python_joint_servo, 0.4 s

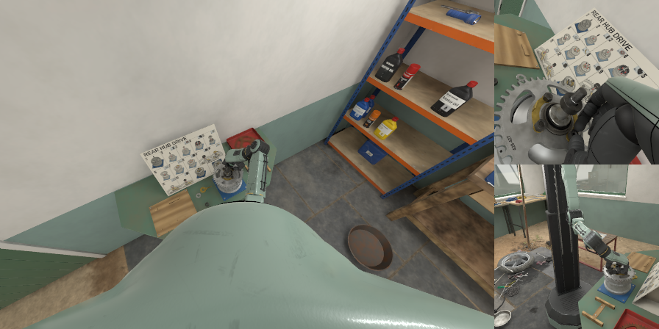R joints 10 18 78 40 -87 -78, 609 48 141, 3 7 -100, 37 93 8, 0, tips 22 43 128, 24 70 131, 8 52 88, -13 49 78. Torso joints 827. Base. Head -3 58. Camera 100 -4 992, 53 -3 -85, -5 -100 0
arm.servo_j([0.178, 0.308, 1.361, 0.705, -1.514, -1.354])
arm.gripper.move(0.000)
arm.move_thumb(0.022, 0.043, 0.128)
arm.move_index(0.024, 0.070, 0.131)
arm.move_middle(0.008, 0.052, 0.088)
arm.move_ring(-0.013, 0.049, 0.078)
torso.move(0.827)
base.move(0.000, 0.000, 0.000)
head.move(-0.055, 1.013)

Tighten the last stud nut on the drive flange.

arm.servo_j([0.121, 0.115, 1.623, 0.496, -1.204, -0.789])
arm.move_thumb(0.024, 0.050, 0.125)
arm.move_index(0.026, 0.062, 0.127)
arm.move_middle(0.008, 0.052, 0.081)
arm.move_ring(-0.013, 0.049, 0.074)
